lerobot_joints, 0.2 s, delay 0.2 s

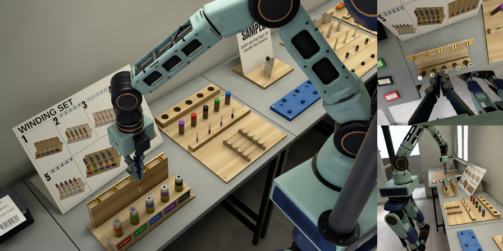R joints -38 36 22 97 -17 50 56, 339 416 209, 1 -1 -100, 18 -98 1, 3. Torso joints 428. Base. Camera -303 677 1049, 60 -39 -70, -54 -84 1
{"j1.pos": -37.6, "j2.pos": 36.1, "j3.pos": 21.8, "j4.pos": 96.7, "j5.pos": -17.2, "j6.pos": 50.5, "j7.pos": 56.4, "grip.pos": 2, "t1.pos": 427.9, "forward.pos": 0.0, "left.pos": 0.0, "turn_left.pos": 0.0}

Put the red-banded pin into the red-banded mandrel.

{"j1.pos": -47.1, "j2.pos": 43.3, "j3.pos": 21.1, "j4.pos": 84.5, "j5.pos": -18.0, "j6.pos": 55.3, "j7.pos": 62.8, "grip.pos": 0, "t1.pos": 427.9, "forward.pos": -0.1, "left.pos": 0.1, "turn_left.pos": 0.0}
